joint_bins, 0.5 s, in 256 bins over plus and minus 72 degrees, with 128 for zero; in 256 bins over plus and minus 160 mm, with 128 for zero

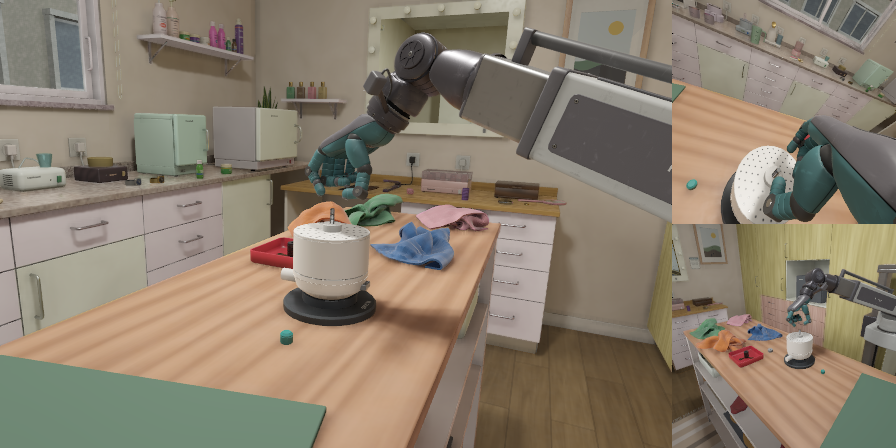R joints 25 109 71 16 -75 -2, 641 -188 170, 4 25 -97, 95 -30 -3, 19, tips 17 21 105, 17 74 105, 7 36 86, -9 31 78, -18 32 69. Torso joints 554. Base. Camera 368 434 284, 39 -90 -22, -92 -40 3

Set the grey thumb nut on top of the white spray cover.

128 129 129 128 127 128 70 129 124 134 128 135 135 127 133 137 128 128 128 128 128 128 128 128 128 128
